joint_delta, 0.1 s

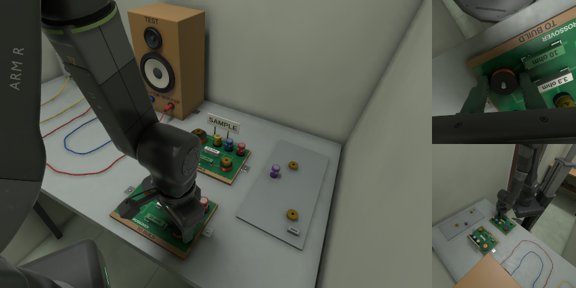R joints -31 41 127 -1 12 21, 329 85 830, 0 0 -100, -19 98 0, 43. Torso joints 477. Base. Camera 243 -175 1310, 40 64 -66, 87 -50 5

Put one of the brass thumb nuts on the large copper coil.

R501459499502542497500 B500500500
